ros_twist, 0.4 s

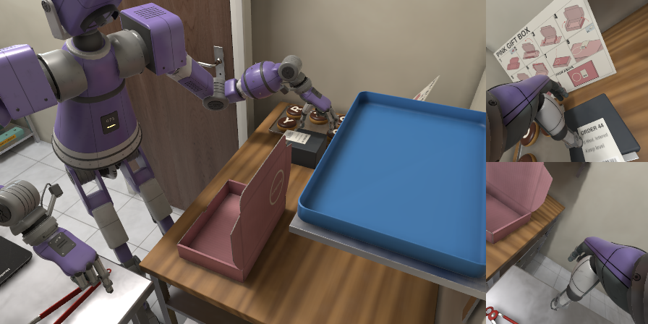R 431 -268 155, 0 0 -100, 94 34 0, 58, tips 15 -3 125, 15 97 125, 6 43 74, -10 40 66. L 370 568 117, 0 -1 -100, -89 -45 0, 85, tips 15 3 124, 23 -97 125, 7 -97 125, -10 -40 66. Base. Camera 1008 -324 818, -60 51 -62, 68 73 -4

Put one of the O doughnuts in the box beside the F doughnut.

right_twist: {linear: {x: 0.000, y: 0.000, z: 0.000}, angular: {x: 0.00, y: 0.00, z: 0.00}}
right_gripper: {position: 0.058}
right_thumb: {thumb_x: 0.000, thumb_y: 0.000, thumb_z: 0.000}
right_index: {index_x: 0.000, index_y: 0.000, index_z: 0.000}
right_middle: {middle_x: 0.000, middle_y: 0.000, middle_z: 0.000}
right_ring: {ring_x: 0.000, ring_y: 0.000, ring_z: 0.000}
left_twist: {linear: {x: 0.009, y: 0.245, z: -0.042}, angular: {x: 0.01, y: 0.00, z: -0.43}}
left_gripper: {position: 0.085}
left_thumb: {thumb_x: 0.000, thumb_y: 0.000, thumb_z: 0.000}
left_index: {index_x: 0.000, index_y: 0.000, index_z: 0.000}
left_middle: {middle_x: 0.000, middle_y: 0.000, middle_z: 0.000}
left_ring: {ring_x: 0.000, ring_y: 0.000, ring_z: 0.000}
cmd_vel: {linear: {x: 0.000, y: 0.000}, angular: {z: 0.000}}
